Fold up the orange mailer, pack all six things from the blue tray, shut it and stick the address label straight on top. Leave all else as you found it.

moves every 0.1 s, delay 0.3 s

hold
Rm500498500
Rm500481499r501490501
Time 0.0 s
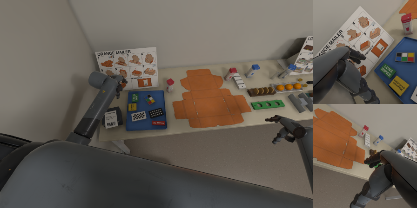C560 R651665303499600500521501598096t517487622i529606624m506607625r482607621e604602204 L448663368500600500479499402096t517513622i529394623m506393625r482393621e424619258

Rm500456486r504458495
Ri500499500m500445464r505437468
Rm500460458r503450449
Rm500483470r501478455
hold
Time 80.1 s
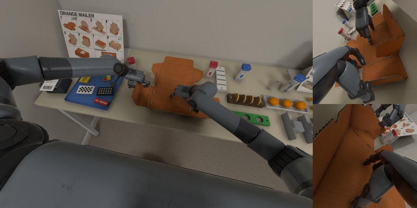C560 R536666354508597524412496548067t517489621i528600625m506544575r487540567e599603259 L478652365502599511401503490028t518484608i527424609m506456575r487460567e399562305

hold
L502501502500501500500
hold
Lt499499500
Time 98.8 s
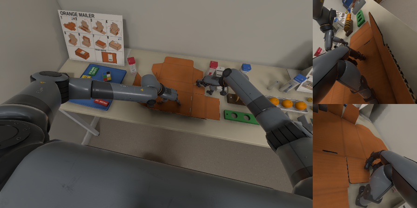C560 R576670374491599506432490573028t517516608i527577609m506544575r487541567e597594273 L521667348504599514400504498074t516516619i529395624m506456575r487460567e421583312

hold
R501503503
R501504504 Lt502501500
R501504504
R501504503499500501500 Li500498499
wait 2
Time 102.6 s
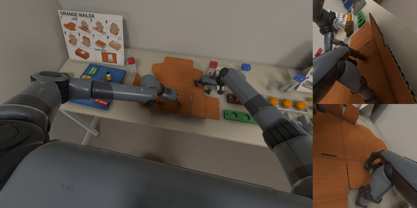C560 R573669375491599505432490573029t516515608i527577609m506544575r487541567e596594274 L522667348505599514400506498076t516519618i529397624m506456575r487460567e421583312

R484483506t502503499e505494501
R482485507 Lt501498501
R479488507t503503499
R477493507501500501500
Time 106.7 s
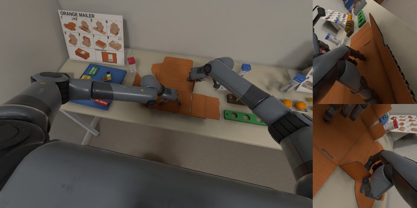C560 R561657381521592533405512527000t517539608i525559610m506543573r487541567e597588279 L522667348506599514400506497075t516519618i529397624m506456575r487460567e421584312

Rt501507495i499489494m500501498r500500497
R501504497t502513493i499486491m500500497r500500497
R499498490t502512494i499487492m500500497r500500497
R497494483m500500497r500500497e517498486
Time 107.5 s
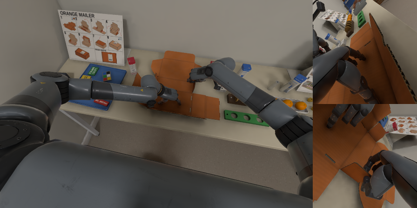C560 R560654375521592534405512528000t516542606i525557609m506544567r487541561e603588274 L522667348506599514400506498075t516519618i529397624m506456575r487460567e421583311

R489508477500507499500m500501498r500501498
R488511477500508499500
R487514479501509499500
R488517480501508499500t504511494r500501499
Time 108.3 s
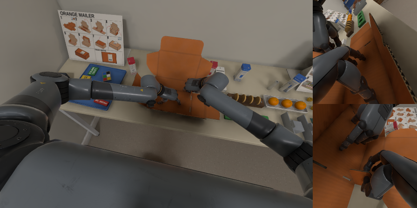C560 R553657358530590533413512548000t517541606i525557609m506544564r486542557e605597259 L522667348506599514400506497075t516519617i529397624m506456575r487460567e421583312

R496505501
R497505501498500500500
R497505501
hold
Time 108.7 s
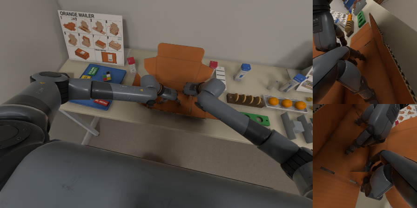C560 R552659356531589533414512549000t517540606i525557609m506545563r486542557e605599257 L521667348506599514400506497075t516519618i529397624m506456575r487460567e420583312

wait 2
R497507501
R497510501
R498511501
R500511501 L494517500
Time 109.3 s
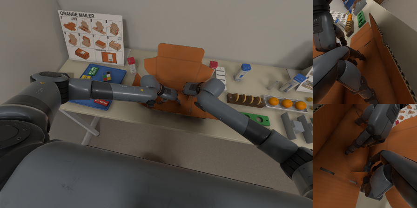C560 R551659356532589533414512550000t517540606i525557609m506545563r486542557e604599257 L521667348506599514400506497075t516519618i529397624m506456575r487460567e420583312

R500511502
R500510502 L494518501
hold
hold
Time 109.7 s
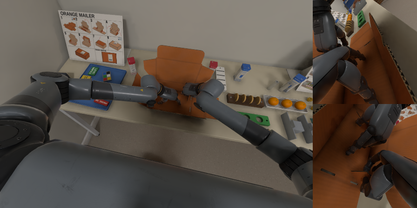C560 R551660356531589533414512550000t518539606i525556609m506545562r486542557e604600257 L522667348505599515400506497075t516518618i529397624m506456575r487460567e421584312

R501510502
R501512502
R501513503
R501513503
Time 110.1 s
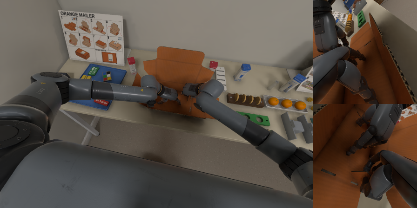C560 R551660356531589533414512550000t518539607i525556609m506545562r486542557e604600257 L522667348506599515400506497075t516519618i529397624m506456575r487460567e421584312

R501513503
R502514503
hold
R502514502
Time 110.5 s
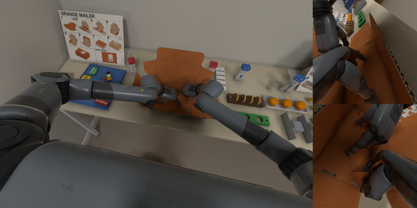C560 R551661357531589534414512550000t518538607i525556608m506545561r486542557e604600257 L522667349506599515400506497075t516518618i529397624m506456575r487460567e421584312

R502515502 Lt502499501
hold
hold
hold
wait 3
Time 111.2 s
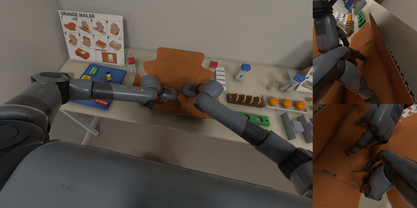C560 R551661357531589534414511550000t518538607i525555608m506545560r486542557e604600257 L522667349505599515400506497075t517518618i529397624m506456575r487460567e421584312

hold
hold
hold
hold
hold
hold
hold
hold
Lt503498501
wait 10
L494506501
L495493500t502499501
L501474501
L508456501t499497503i500499500
L507448502t498496503i501488498
L501450502499500501500i501487497
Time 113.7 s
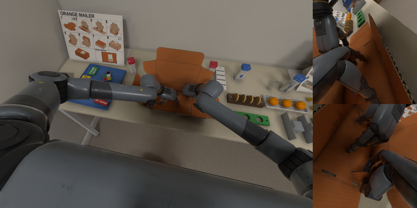C560 R550661356531589533414511550000t518538607i525555607m506545560r486542557e604600256 L520664347502599514400503497069t518517619i528408626m506456575r487460567e419581312

L491458504498498500500i501491498
L481467507496494499500
L470481509494489498500e474480489
L462494510493485498500e470484483
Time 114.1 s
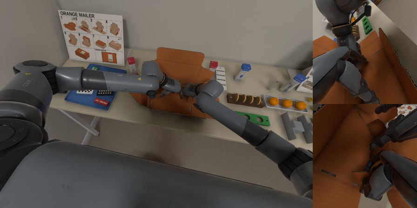C560 R551661356531589533414511550000t518538607i525555607m506545560r486542557e604600257 L522642347501599514400502497070t517513622i529398625m506456575r487460567e414571314

L458500511492483497500
L458502510491483497500
L458501511492483497500
L457501511492483497500
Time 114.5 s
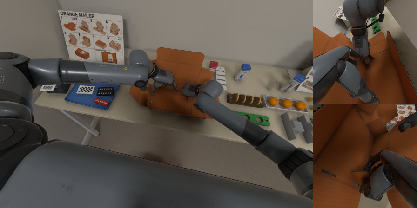C560 R551661356531589533414511550000t518537607i525555607m506545560r486542557e604600257 L508634349502600507402504479071t517513622i529395624m506456575r487460567e402564308

L457501510492483497500
L457502510492483497500
L458501510492483497500
L458501510492483497500
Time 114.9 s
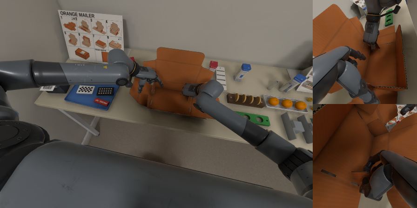C560 R551661356531589533414511550000t518537607i525555607m506545560r486542557e604600257 L490634352507600496411505454071t517513622i529395624m506456575r487460567e392557298

L459502510492483497500
L461505508492483496500
L464508505493483495500
L468511502494483495500
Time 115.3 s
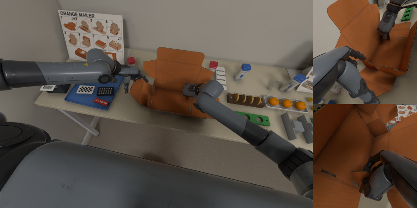C560 R551661356531589533414511550000t518537607i525555607m506545560r486542557e604600257 L471633355514598488426503433071t517513622i529395624m506456575r487460567e386549289

L473515499495483494500
L477518497495484493500
L485524495496487493500
L494530494498490494500
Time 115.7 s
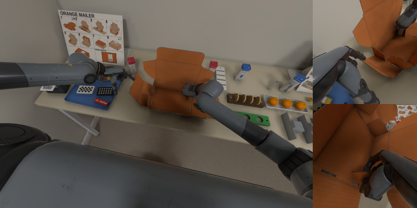C560 R551661356531589533414512550000t518537607i525555607m506545560r486542557e604600257 L457636355526595484446501416071t517513622i529395624m506456575r487460567e383545283

L502536492499492494500
L506536492500494494500
L504524496500496496500
hold
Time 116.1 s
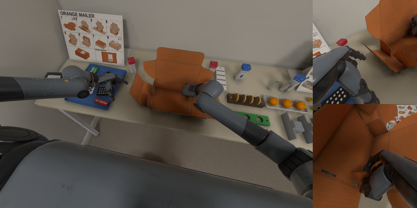C560 R551661356531589533414511550000t518537607i525555607m506545560r486542557e604600257 L452646351537592486462501408071t517513622i529395624m506456575r487460567e381553278

hold
hold
hold
hold
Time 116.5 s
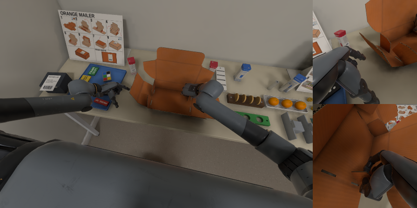C560 R551661356531589533414512550000t518537607i525555607m506545560r486542557e604600257 L453654349543590488466503406071t517513622i529395624m506456575r487460567e381561274

L501502504
hold
hold
hold
hold
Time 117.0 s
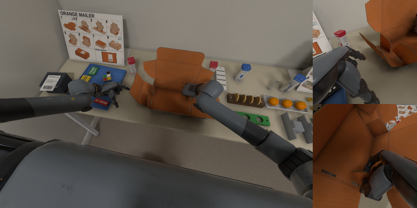C560 R551661356531589533414512550000t518537607i525555607m506545560r486542557e604600257 L453654349542590488466503406071t517513622i529395624m506456575r487460567e381562275

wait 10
L515500497501501500500
L529498492503501499500
L534496489505499500500
L532495489508497502500
L528495489510493504500
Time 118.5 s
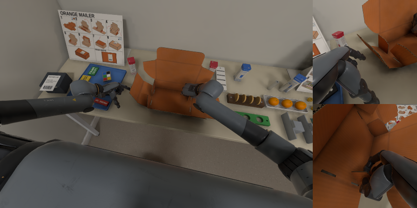C560 R551661356531589533414512550000t518537607i525555607m506545560r486542557e604600256 L459653347543590489465506406071t517513622i529395624m506456575r487460567e381567271

L524496489511489505500
L520498492510486504500
L518501494508484503500e540548455
L517502494506482503500e545542460
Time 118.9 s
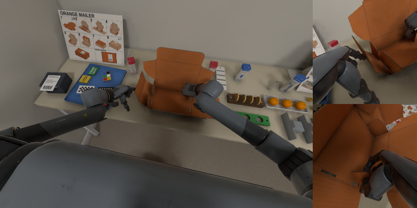C560 R551661356531589533414512550000t518537607i525555607m506545560r486542557e604600257 L471651342538592506474517405071t517513622i529395624m506456575r487460567e387589253

L517503494505482503500e550536463
L518503496505482502500e554530467
L519503497505482502500e554524473
L520503498504483503500e553519479
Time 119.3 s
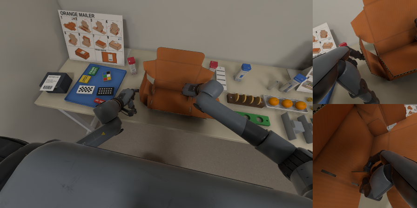C560 R551661356531589533414512550000t518537607i525555607m506545560r486542557e604600257 L476650339530592524498526403072t517513622i529394623m506456575r487460567e406607235

L521503500504484503500e548515487
L520502507502489502500i500502500e536512500
L518501514500496501500
L516500522498503501500i500501500
